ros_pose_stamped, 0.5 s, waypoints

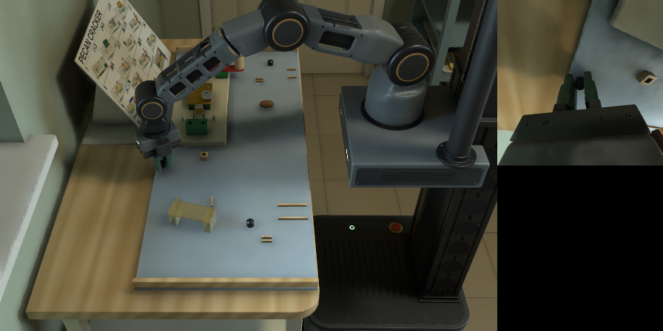R 635 127 39, 0 0 -100, -86 -51 0, 16. Base. Camera 375 1151 1025, 3 -71 -70, -100 -2 -2
pose: {position: {x: 0.6349, y: 0.1270, z: 0.0386}, orientation: {x: 0.869, y: -0.495, z: 0.000, w: 0.000}}
gripper: {position: 0.0156}
base: {forward: 0.0000, left: 0.0000, turn_left: 0.000}

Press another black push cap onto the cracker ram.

pose: {position: {x: 0.6176, y: 0.0495, z: 0.0898}, orientation: {x: 0.799, y: -0.602, z: -0.002, w: 0.000}}
gripper: {position: 0.0000}
